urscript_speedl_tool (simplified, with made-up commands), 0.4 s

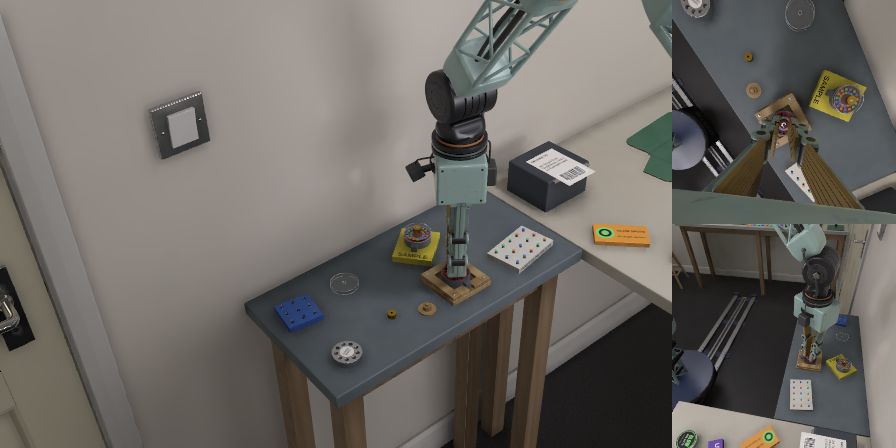R 153 939 1122, 0 100 -1, 3 1 100, 17. Camera 990, -4 60 80, 100 7 0

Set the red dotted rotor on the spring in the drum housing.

speedl(in_tool([-0.001, -0.001, 0.000, 0.00, 0.00, 0.00]), a=5)
rq_move(209)
